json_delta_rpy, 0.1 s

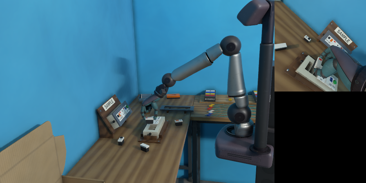R 508 144 912, 0 2 -100, 94 35 0, 26, tips 16 19 124, 15 73 125, 6 45 63, -10 42 56, -22 42 51. Base. Camera -152 1365 1465, 49 -83 -28, -87 -49 -7

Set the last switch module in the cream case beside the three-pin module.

{"arm": {"position": {"x": -0.5, "y": -5.0, "z": -5.9}, "rotation": {"roll": -0.3, "pitch": -0.3, "yaw": -1.2}, "grip": 0.11}}
